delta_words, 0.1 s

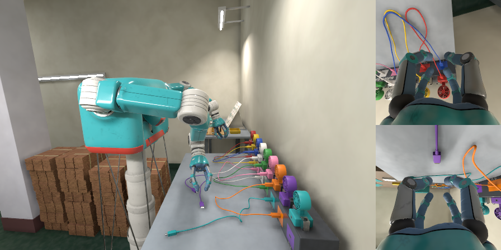R 37 388 692, 4 71 -70, 74 -49 -46, 34, tips 0 -24 123, 24 0 123, 0 24 123, -24 0 123. L 221 331 1233, 32 94 -14, -32 25 91, 33, tips 0 24 123, 23 0 123, 0 -23 123, -23 0 123. Base. Camera 465, -1 19 98, 100 5 0

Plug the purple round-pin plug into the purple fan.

R right 1 tipaway 0 close 1i501500500m500501500r500500499 L away 2 tipaway 0 open 2t500501500i501500500m500499500r499500500 B500500500
